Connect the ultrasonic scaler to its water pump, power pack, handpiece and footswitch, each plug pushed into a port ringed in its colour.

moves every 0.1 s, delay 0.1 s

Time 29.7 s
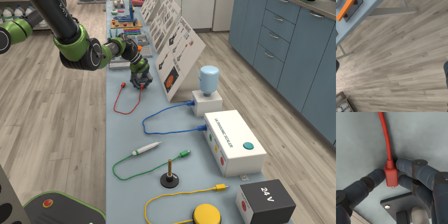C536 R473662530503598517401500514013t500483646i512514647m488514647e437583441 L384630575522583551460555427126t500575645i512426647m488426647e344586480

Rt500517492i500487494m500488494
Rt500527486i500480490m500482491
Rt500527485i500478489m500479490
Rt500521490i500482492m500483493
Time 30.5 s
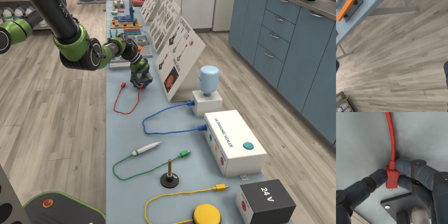C536 R473662530503598517401500514008t500487644i512512646m488513646e437583441 L384630575522583551460555427126t500575645i512426647m488426647e344586480

R500484496500502500500
R501469493500503500500
R502458487500505500500
R504456482500506500500t500519491i500484493m500484493
R508458473500508500500t500521489i500482491m500482491
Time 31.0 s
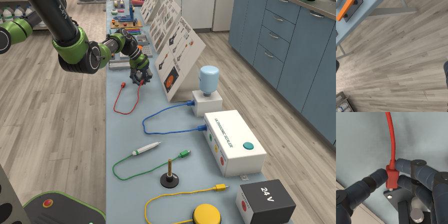C536 R474653528503598517402500518008t500487644i512512646m488513646e436586436 L384630575522583551460555427126t500575645i512426647m488426647e344586480

R511460466500510500500t500524487i500479490m500480490
R514464458499512500500t500525486m500479489
R516466453499514500500
R517468450499515500500t500524487
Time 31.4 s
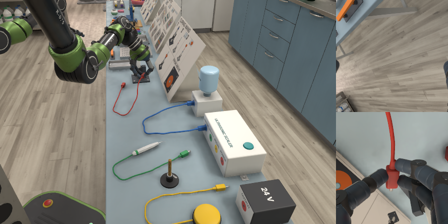C536 R478639516505598517405500530008t500487643i512512646m488513646e436590427 L384630575522583551460555427126t500575645i512426647m488426647e344586480

R517469448500515500500
R517470447500515500500
R518471447499515500500
R518474446499515500500
